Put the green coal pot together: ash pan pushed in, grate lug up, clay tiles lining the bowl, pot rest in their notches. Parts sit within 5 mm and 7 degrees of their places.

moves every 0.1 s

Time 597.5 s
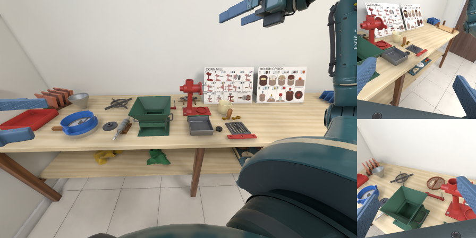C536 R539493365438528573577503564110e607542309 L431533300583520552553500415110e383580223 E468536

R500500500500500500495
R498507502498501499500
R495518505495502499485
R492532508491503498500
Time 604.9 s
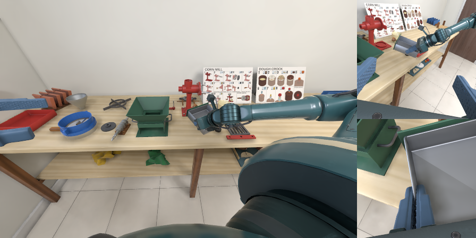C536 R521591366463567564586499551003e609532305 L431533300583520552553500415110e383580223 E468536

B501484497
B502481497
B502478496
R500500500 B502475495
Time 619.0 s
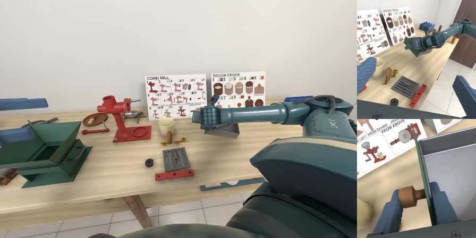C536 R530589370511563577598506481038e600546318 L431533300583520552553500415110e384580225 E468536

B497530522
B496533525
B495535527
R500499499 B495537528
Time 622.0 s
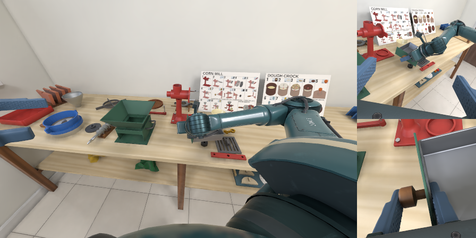C536 R507596359486570570599503516038e589550326 L431533300583520552553500415110e383580223 E468536

R459508469496481501500e481503512
R459506467497481501500
R459505464497481501500
R460505462497482502500
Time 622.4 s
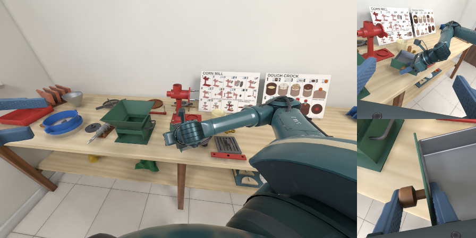C536 R492598347469573561592506539038e580552331 L431533300583520552553500415110e383580223 E468536

R460505461497482502500
R460504461498482502500e472508511
R460503462498481502500e471506510
R461503464498481502500e470506508
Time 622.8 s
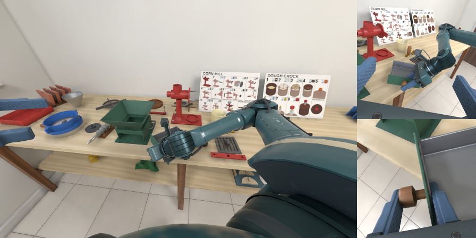C536 R475601331452574548578511561038e568556335 L431533300583520552553500415110e383580223 E468536

R461504468498481501500e470506507
R460504471499481501500e470504507
R460504476500481501500e469502505
R461504482501481500500e470500504
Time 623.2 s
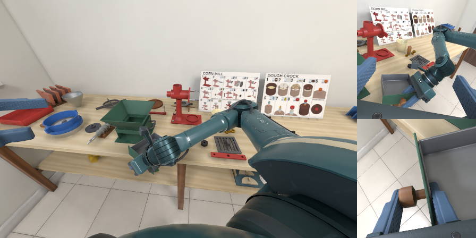C536 R458603318440574531558514580038e555558338 L431533300583520552553500415110e383580223 E468536

R461503491503482499500e472496504
R462504499504482498500e473493503
R464504509505482496500e475488503
R466505518506483496500e475486502
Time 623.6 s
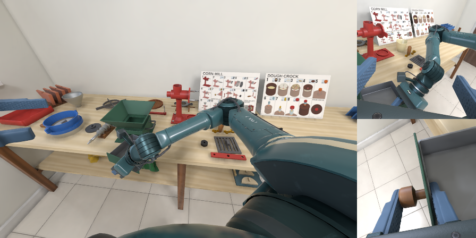C536 R440605316435575514532510594038e544556339 L431533300583520552553500415110e383580223 E468536

R467507522507484496500e475487501
R471510521506486497500e475491499
R479513516505490498500e480497498
R488515511504494498500e487501498
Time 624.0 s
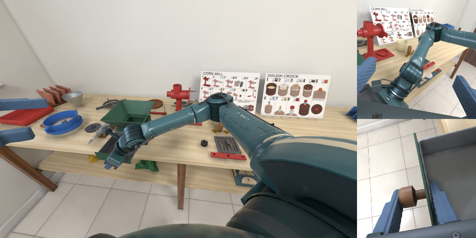C536 R428610323436577506512502599038e534552339 L431533300583520552553500415110e383580223 E468536

R495510506502497499500e495502499
Re500500500
hold
hold
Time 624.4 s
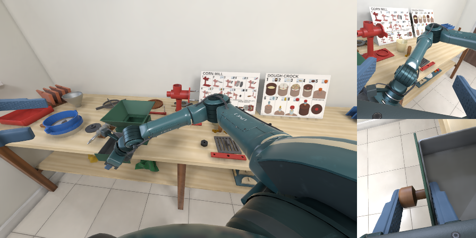C536 R426612324437577505510501600038e532553339 L431533300583520552553500415110e383580223 E468536

R501508503502500500500
R501517506
R502521511
R502516517
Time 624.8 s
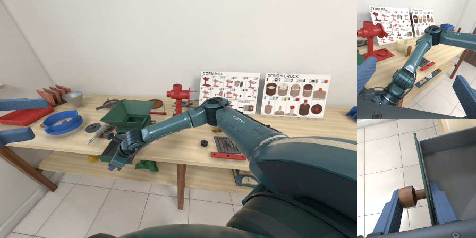C536 R427619328437577506509500600038e533556338 L431533300583520552553500415110e383580223 E468536

R503510521
R503504523502500501500
R503500521
R502499516
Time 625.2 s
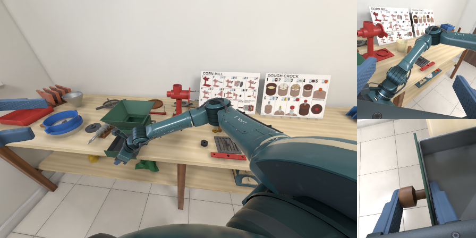C536 R428621336436577507509499600038e534556338 L431533300583520552553500415110e383580223 E468536

R501499511
R501500509e499495501
R501500507
R500500505
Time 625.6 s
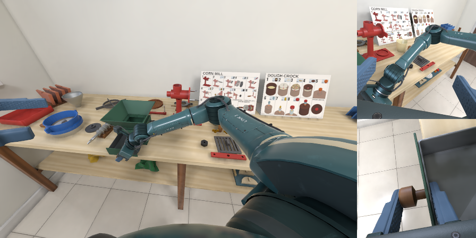C536 R428621339436577507509499600038e535555339 L431533300583520552553500415110e383580223 E468536

R500500505
R500499504
R501499502
hold
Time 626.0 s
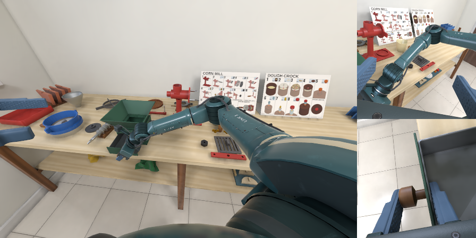C536 R428621341436577507509499600038e535555339 L431533300583520552553500415110e383580223 E468536

hold
hold
R500500500500500500514
hold
hold
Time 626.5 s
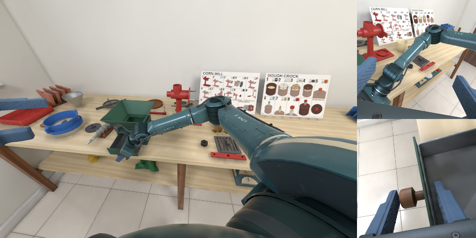C536 R428621341436576507509499600052e535555339 L431533300583520552553500415110e383580223 E468536

hold
R504496500 L501504504499499501495
R510488498 L502510510496496502500
R516479498 L504518518493492504491
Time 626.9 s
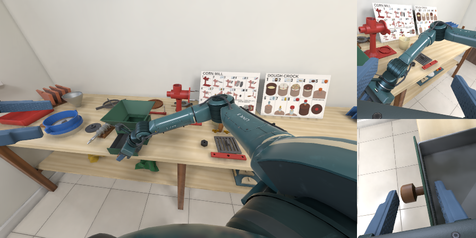C536 R431618340436576507509499600052e537553339 L432536303581523554556498417101e383580223 E468536

R519475496 L505525525490490505500
R520473496 L505530529489488506492
R519471496499501500500 L505532530489487506500
R519465495499502503500 L505534530489486507491
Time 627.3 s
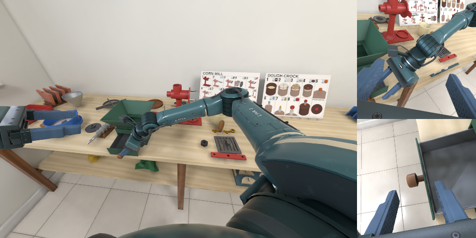C536 R439606339436576507510499599052e546548340 L434549315568539562570492429085e383578226 E468536

R520457493500504507500e533482499 L505537529488486507500
R523453494500506510500 L504540528489485506491
R526453498500507512500 L502543526490485505500
R529458506500507512500 L500546523491484505491
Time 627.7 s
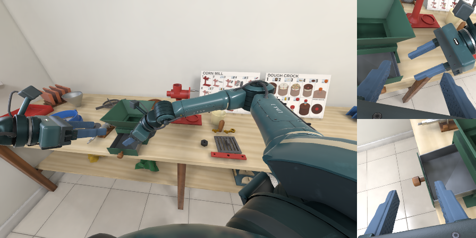C536 R449586337426566514519501598052e562542338 L436565326551554567584489446067e385578231 E468536

R531466516501506510500 L498550520493483506500
R528476520501505507500 L495553516495482506493e513518499
R522484517 L492554513496482506500
R513491512500501502500 L489553510497483506500
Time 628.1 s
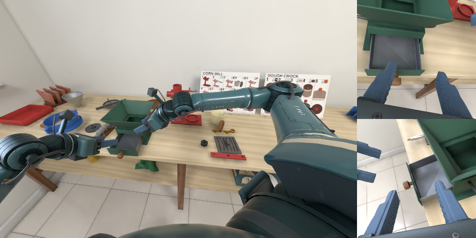C536 R460577344421559519525502597052e577541333 L434587332528563573595493470056e389585231 E468536

L488551508498483506500
L489543506498485505500
R500500500 L491533504499489504500
L494521502500493503500
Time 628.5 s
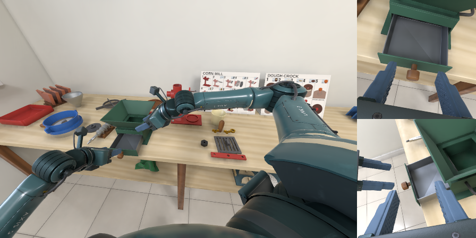C536 R461577345421558519525502597052e579540332 L430604335510565575599499488056e394592228 E468536

L497510501
hold
hold
hold
L501510503
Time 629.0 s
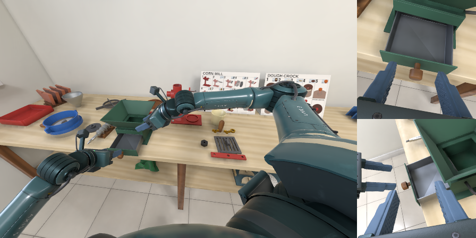C536 R461577345421558519525502597052e579540332 L429605335508565576599500489056e395593228 E468536

L502521506499500500500
L504529509
L504527511
L503521513
